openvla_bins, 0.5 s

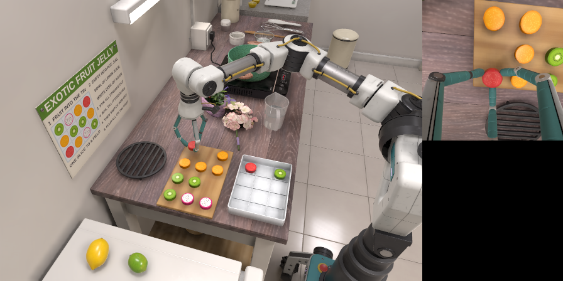R -65 15 1073, 0 73 69, -66 52 -54, 34, tips 0 -25 199, 20 11 200, -20 11 200. Base. Camera 808, 0 -72 -69

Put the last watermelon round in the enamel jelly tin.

190 163 79 109 126 114 29 128 128 128 128 128 128 128 128 128 128 128 128
